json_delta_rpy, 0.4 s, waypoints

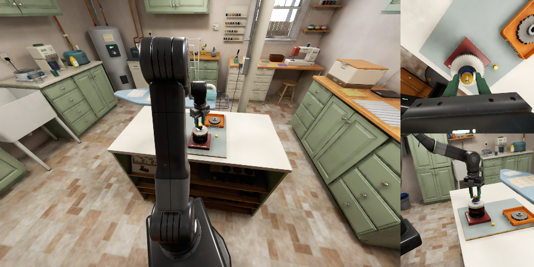R 513 -251 165, 0 0 -100, 34 -94 0, 39. Camera -90 -30 669, 70 -26 -67, -35 -94 0

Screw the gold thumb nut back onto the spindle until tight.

{"arm": {"position": {"x": 0.0, "y": 0.4, "z": 0.2}, "rotation": {"roll": 0.1, "pitch": 0.1, "yaw": 51.4}}}
